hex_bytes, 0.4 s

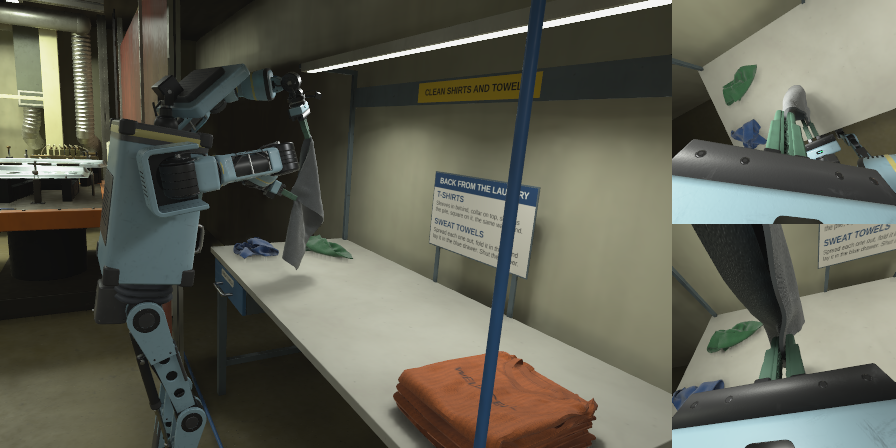R -156 266 1809, 77 45 46, 51 1 -86, 7. L -112 24 1842, 32 93 19, -16 25 -96, 3. Base. Camera 1404, 1 20 98, 100 -6 0

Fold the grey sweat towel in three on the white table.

7F578788A712858887F43800800800800800800FA3800800800
